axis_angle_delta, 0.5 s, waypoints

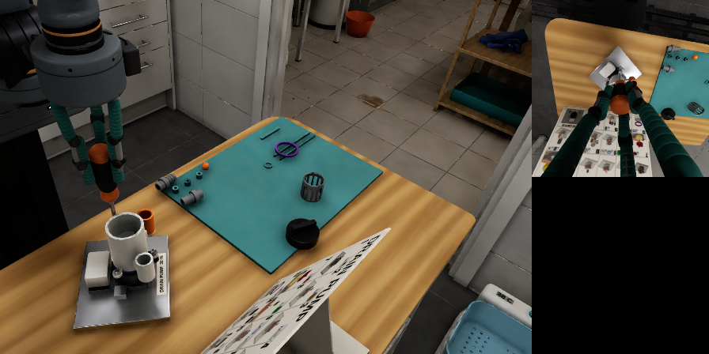R 396 53 235, -1 2 -100, -79 61 2, 31. Base. Camera 880 -180 672, -47 60 -65, 74 67 8

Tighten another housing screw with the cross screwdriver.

position: -0.2 -0.2 -0.2; rotation: 0.00 0.01 -1.00 66.3; gripper: 1.8
base: 0.0 0.0 0.0
